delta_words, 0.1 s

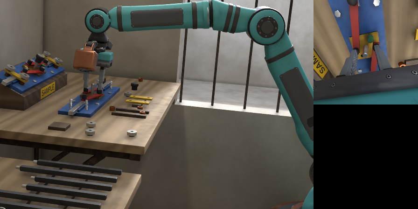R -192 391 1759, -5 100 0, 99 5 -16, 39. Camera 447, 2 24 97, 100 -7 0

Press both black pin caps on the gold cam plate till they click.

R left 3 down 26 tipright 3 open 1
